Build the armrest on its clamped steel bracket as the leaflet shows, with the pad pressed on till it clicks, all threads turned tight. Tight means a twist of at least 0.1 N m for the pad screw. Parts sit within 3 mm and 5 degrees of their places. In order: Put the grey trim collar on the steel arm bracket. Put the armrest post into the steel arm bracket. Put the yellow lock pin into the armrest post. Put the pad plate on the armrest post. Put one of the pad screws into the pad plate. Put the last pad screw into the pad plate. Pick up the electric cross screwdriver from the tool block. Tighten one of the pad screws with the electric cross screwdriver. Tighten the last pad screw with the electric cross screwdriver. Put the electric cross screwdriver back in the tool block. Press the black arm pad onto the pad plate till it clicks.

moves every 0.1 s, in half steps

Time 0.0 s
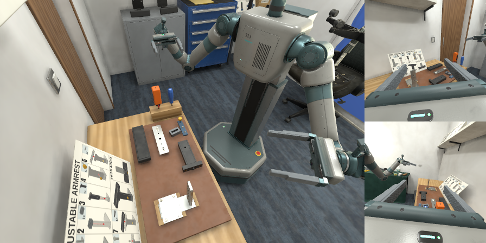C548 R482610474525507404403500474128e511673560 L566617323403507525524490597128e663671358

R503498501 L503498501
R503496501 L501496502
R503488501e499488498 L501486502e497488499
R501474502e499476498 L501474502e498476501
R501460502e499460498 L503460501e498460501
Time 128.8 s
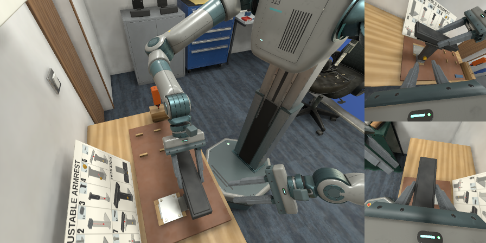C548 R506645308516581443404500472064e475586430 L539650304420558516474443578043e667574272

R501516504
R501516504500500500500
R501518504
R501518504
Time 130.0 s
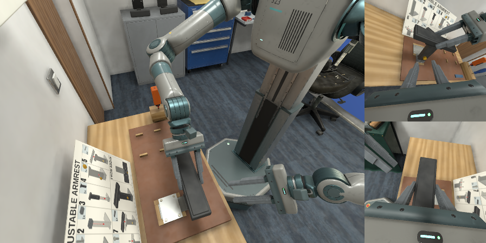C548 R505648308516580443404500472064e476589430 L539651304420558516474443577043e667575272

R501488504
hold
R503488503
hold
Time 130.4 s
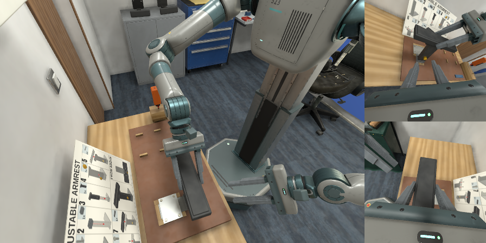C548 R505648308516581443404500472064e476588430 L539650304420558516474443578043e667574272

hold
R502492506502498499500
R502494506502496499500
R502496506502494499500
R502498506502494499522
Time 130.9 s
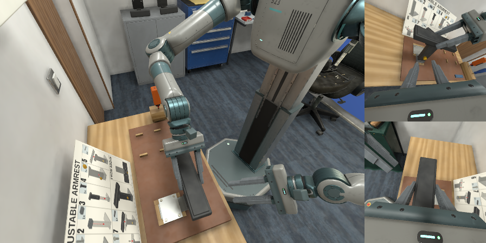C548 R505648308517581444404500471064e476588430 L539650304420558516474443578043e667574272

hold
hold
R499502504500498500500
R499500504
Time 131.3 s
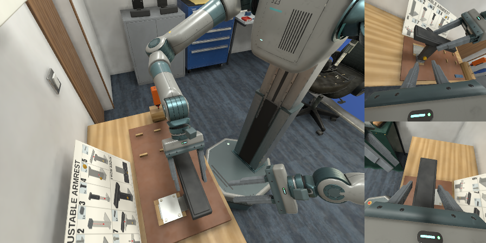C548 R506647309518581444405500469086e475587429 L540650304420558516474443578043e667574272

R499490509
R497472516
R493446528
R489422540
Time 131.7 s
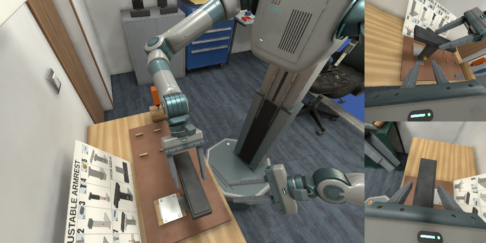C548 R505644310519581444405500469086e474586431 L539650304420558516474443578043e667574272

R484400550
R484390555e461436540
R482388556
R485396552502500499500
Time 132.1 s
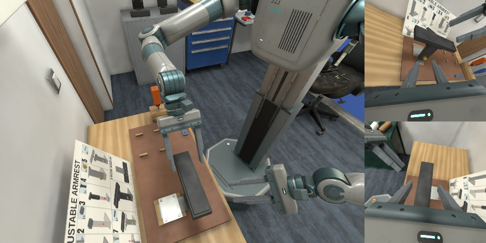C548 R503630317518581444405500469086e468577438 L539650304420558516474443578043e667574272

R490416542
R492438531
R496466518
hold
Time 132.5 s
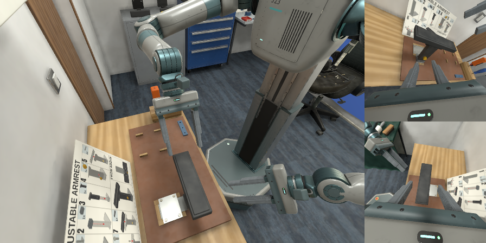C548 R500616324518581444405500469086e464570443 L539650304420558516474443578043e667574272

hold
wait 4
R500496506
hold
hold
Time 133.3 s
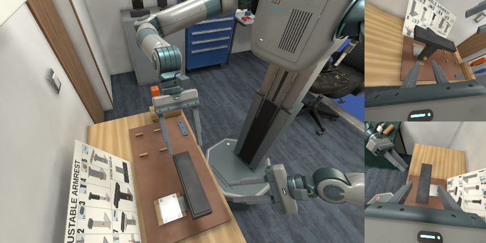C548 R500615324519581445405500469086e464570443 L539650304420558516474443578043e667574272

hold
hold
hold
hold
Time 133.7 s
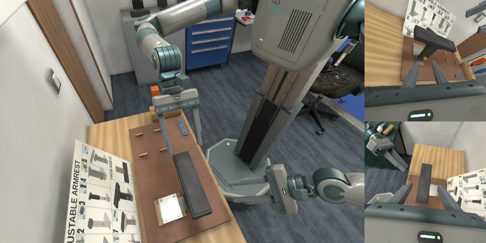C548 R500615324519581445405500469086e464570443 L539650304420558516474443578043e667574272

hold
hold
hold
hold
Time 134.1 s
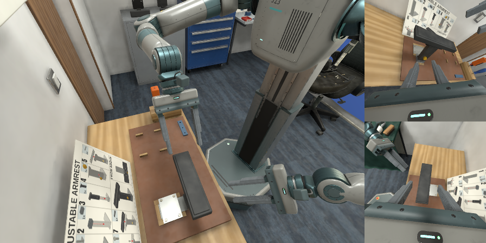C548 R500615324519581445405500469086e464570443 L539650304420558516474443578043e667574272

done
